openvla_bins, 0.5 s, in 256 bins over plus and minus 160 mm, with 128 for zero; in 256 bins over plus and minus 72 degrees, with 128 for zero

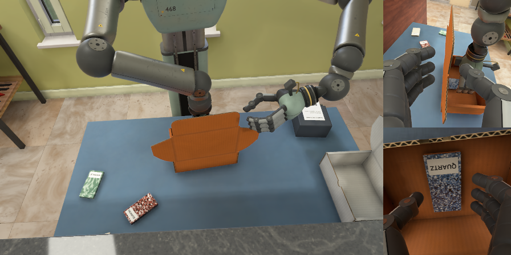R 43 60 1000, 8 63 77, 99 -15 2, 69, tips 0 -44 145, 23 42 146, 0 42 147, -23 43 147. L 176 -36 764, -92 32 20, -15 -80 59, 34, tips 0 27 145, 23 -25 147, 0 -25 146, -23 -25 147. Base. Camera 858, -6 -64 -77

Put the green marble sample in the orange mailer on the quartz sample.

68 102 88 128 128 128 146 128 128 128 128 128 128 128 128 128 128 128 128 128 128 128 128 128 128 69 128 128 128 128 128 128 128 128 128 128 128 128 128 128 128
